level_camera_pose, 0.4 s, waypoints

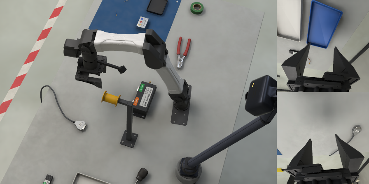R -98 1624 961, 0 100 -5, -17 -5 -98, 75. L -191 1630 377, -1 100 2, -24 1 -97, 75. Camera 1742, 3 87 49, 100 -3 0
R475906490500600495483495402075 L452908344499600502476501403075

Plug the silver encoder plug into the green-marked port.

R475907489499600492481492402032
